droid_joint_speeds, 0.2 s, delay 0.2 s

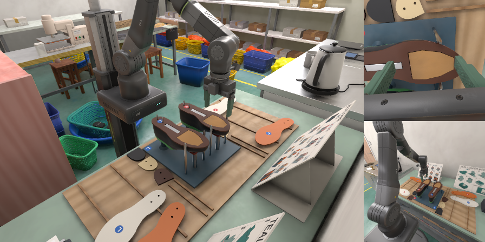R joints -13 37 86 0 57 103, 558 44 194, 0 0 -100, 100 -1 0, 93. Torso joints 505. Base. Camera 997 -575 650, -59 58 -56, 71 70 -3

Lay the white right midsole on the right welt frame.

[-0.54, 0.00, 0.26, 0.01, -0.26, 0.49, 0.15, 0.000, 0.000, 0.000, 0.00]
